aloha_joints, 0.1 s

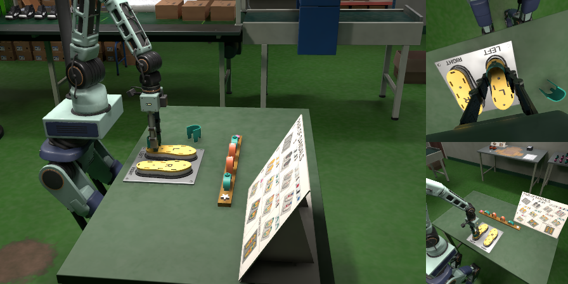R joints 23 8 0 140 0 32 -24, 304 -116 894, 0 0 -100, 0 100 0, 44. Torso joints 328. Base. Camera 719 -1611 1616, -12 89 -43, 99 13 -3
[0.400, 0.141, -0.003, 2.448, 0.008, 0.553, -0.414, 0.32, 0.328, 0.000, 0.000, 0.000]

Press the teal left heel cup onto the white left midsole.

[0.399, 0.167, -0.003, 2.454, 0.008, 0.520, -0.414, 0.24, 0.328, 0.000, 0.000, 0.000]
